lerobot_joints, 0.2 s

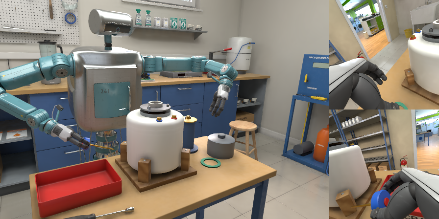R joints -28 73 -5 131 58 -5 53, 355 -201 840, 4 81 -59, 100 -1 5, 42, tips 15 17 124, 19 74 125, 4 76 125. L joints 107 69 -102 81 128 -57 -22, 540 354 958, -19 -33 -92, -87 50 0, 57, tips 15 -11 124, 21 -83 125, 4 -83 125. Torso joints 247. Base. Camera 1331 -402 1243, -82 51 -26, 52 86 3
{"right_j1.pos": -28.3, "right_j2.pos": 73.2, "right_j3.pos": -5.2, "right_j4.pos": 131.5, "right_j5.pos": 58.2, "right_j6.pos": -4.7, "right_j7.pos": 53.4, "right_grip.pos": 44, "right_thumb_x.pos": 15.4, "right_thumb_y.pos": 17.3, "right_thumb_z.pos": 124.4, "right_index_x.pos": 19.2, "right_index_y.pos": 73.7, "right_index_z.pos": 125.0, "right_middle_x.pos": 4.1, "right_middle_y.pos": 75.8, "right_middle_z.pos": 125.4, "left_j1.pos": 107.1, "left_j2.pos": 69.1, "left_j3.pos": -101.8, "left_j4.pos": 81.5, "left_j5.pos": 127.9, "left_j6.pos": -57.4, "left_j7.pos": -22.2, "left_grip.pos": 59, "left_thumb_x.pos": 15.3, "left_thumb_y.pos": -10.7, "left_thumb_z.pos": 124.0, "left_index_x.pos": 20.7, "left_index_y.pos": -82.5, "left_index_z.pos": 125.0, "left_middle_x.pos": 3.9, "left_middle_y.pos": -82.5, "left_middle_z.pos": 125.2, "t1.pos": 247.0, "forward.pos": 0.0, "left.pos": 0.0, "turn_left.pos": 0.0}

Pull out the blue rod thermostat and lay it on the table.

{"right_j1.pos": -33.6, "right_j2.pos": 67.2, "right_j3.pos": -11.4, "right_j4.pos": 123.9, "right_j5.pos": 56.1, "right_j6.pos": 9.4, "right_j7.pos": 52.9, "right_grip.pos": 29, "right_thumb_x.pos": 20.4, "right_thumb_y.pos": 72.3, "right_thumb_z.pos": 97.5, "right_index_x.pos": 19.8, "right_index_y.pos": 36.9, "right_index_z.pos": 110.1, "right_middle_x.pos": 5.5, "right_middle_y.pos": 53.2, "right_middle_z.pos": 117.9, "left_j1.pos": 110.0, "left_j2.pos": 63.7, "left_j3.pos": -102.2, "left_j4.pos": 76.9, "left_j5.pos": 135.6, "left_j6.pos": -61.3, "left_j7.pos": -18.6, "left_grip.pos": 59, "left_thumb_x.pos": 14.6, "left_thumb_y.pos": -10.0, "left_thumb_z.pos": 124.4, "left_index_x.pos": 20.8, "left_index_y.pos": -83.0, "left_index_z.pos": 125.3, "left_middle_x.pos": 3.8, "left_middle_y.pos": -82.4, "left_middle_z.pos": 125.2, "t1.pos": 245.8, "forward.pos": -0.1, "left.pos": 0.0, "turn_left.pos": 0.0}
